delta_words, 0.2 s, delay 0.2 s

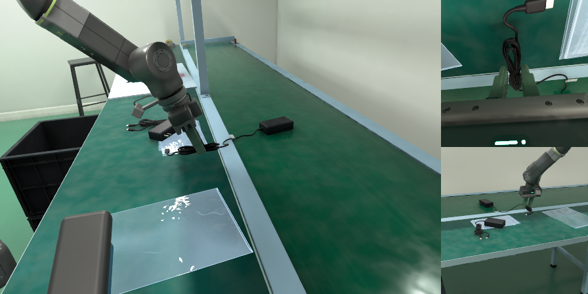R -74 328 646, 34 94 6, -15 0 99, 20. Camera 1133, -3 46 89, 100 7 0

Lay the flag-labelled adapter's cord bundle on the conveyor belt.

R right 30 up 6 away 5 tipaway 0 close 12
